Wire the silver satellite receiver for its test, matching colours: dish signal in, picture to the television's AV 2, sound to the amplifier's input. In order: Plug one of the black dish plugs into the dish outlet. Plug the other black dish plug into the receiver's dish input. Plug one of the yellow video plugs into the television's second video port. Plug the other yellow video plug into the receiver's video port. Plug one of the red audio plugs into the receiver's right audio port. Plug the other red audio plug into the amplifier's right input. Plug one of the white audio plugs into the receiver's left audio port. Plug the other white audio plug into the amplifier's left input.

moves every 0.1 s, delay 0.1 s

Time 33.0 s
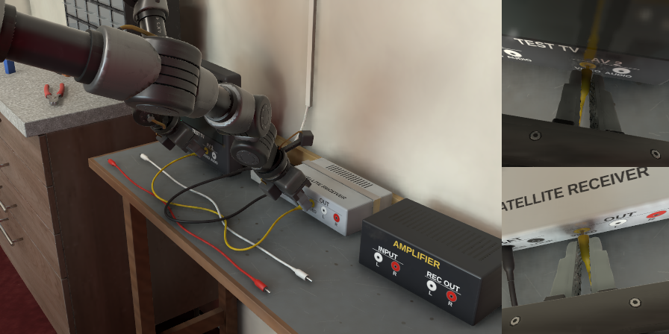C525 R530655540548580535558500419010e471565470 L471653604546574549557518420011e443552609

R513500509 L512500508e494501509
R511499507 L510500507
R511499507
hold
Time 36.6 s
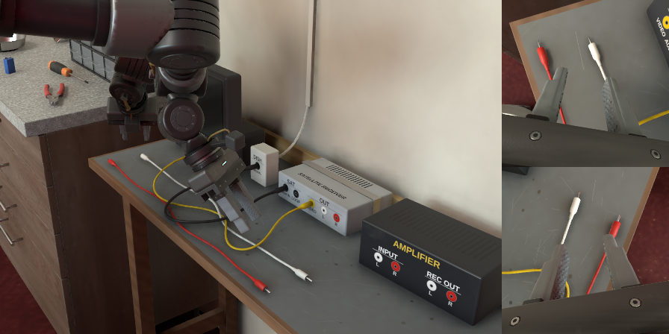C525 R502640491554580473456500410037e478546466 L431642600486581557599505516039e452540597

R497519489500529500500e487516520 L477513501502469498500
R499516493500521500500e489516515 L485512502501477498500
R500510496500513500500 L493508502501487499500
L497503501
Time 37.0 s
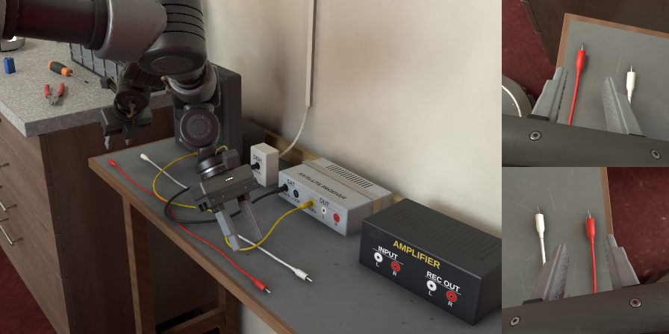C525 R501647487539580454423500436037e473551476 L421647600465580549582501557039e448545604

L499501499500499500500
hold
hold
R502505497500500500481 L498505503500500500482
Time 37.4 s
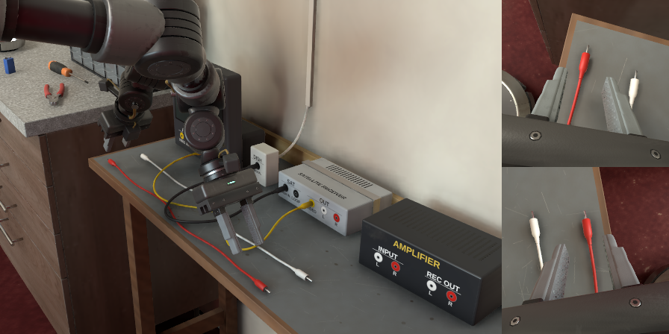C525 R501648486536580452420500440037e472552476 L420648601463580548579500561039e448546605

R504511493500501500500 L495510507500501500500
R508519487 L491519511500502500500
R510525484500501500500 L489525514500503500500
R510526485500502500500 L489526514500503500500
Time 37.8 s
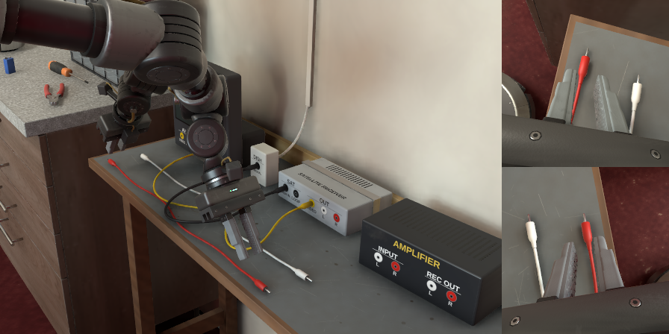C525 R503652484536580452420500441018e472555475 L419652603464580548580500560021e446549606

R508523488 L492523511
R505515493 L496515506
R502509496 L498509503
R500504499
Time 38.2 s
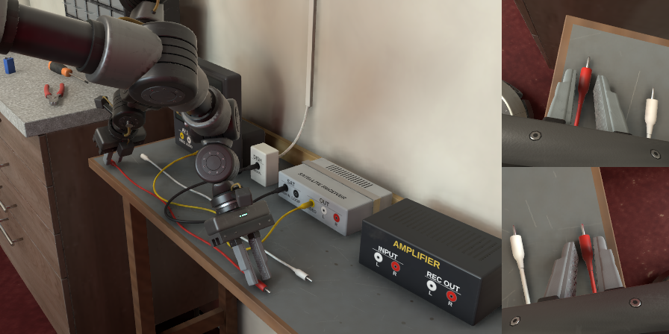C525 R506661479535580451418500442018e470563473 L415661608465580549582500558021e443557608

L499501500
hold
R500500500500500500482 L499500500500500500480
hold
hold
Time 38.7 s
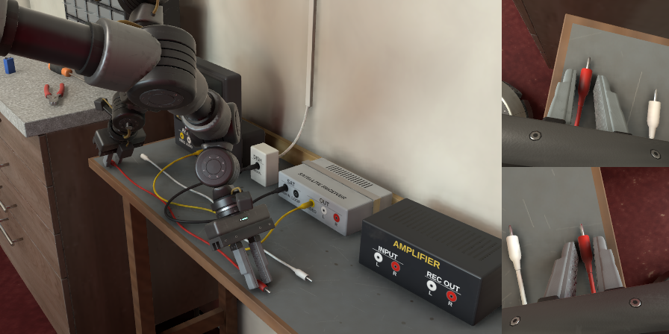C525 R506662479535580451418500442018e470563474 L415662608465580549582500558021e443557608

hold
hold
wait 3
R500495500 L501496499
R500490501500499500500 L503490497500501500500
